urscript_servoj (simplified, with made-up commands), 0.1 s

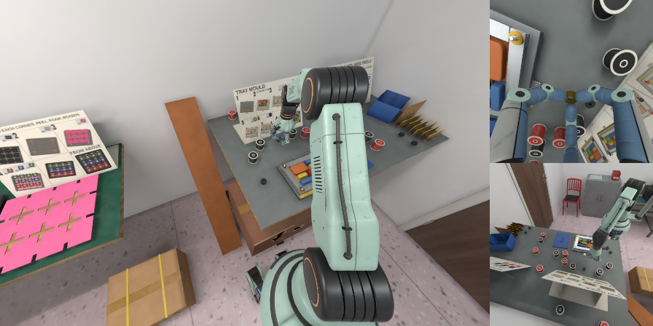R joints 25 42 77 5 54 -20, 527 -255 917, 0 1 -100, 99 -14 0, 16, tips 0 -17 132, 13 8 132, -13 7 132. Torso joints 278. Base. Head -25 52. Camera 40 179 1521, 56 -26 -79, -42 -91 0
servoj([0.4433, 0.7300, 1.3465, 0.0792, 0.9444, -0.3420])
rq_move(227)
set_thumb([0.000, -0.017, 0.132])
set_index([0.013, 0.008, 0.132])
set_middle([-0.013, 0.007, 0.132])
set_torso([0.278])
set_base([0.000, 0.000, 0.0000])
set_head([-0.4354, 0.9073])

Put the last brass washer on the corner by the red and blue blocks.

servoj([0.5296, 0.7139, 1.3822, 0.0797, 0.9343, -0.4600])
rq_move(233)
set_thumb([0.000, -0.016, 0.131])
set_index([0.012, 0.006, 0.130])
set_middle([-0.011, 0.006, 0.131])
set_head([-0.4358, 0.9053])
